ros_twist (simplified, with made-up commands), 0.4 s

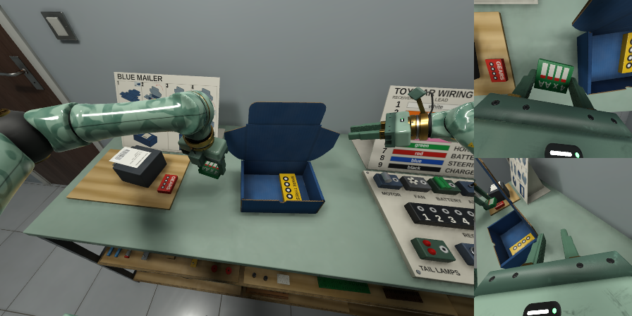R 645 -282 990, 36 79 -49, 91 -42 -1, 31. L 496 136 932, 19 -5 -98, -24 -97 0, 63. Base. Head 8 46. Camera 169 12 1319, 69 10 -72, 14 -99 0

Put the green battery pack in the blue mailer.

right_twist: {linear: {x: 0.000, y: 0.000, z: 0.000}, angular: {x: 0.00, y: 0.00, z: 0.00}}
right_gripper: {position: 0.031}
left_twist: {linear: {x: 0.058, y: -0.217, z: -0.018}, angular: {x: -0.01, y: -0.01, z: 0.47}}
left_gripper: {position: 0.059}
cmd_vel: {linear: {x: 0.000, y: 0.000}, angular: {z: 0.000}}
head: {pan: 0.00, tilt: 0.00}
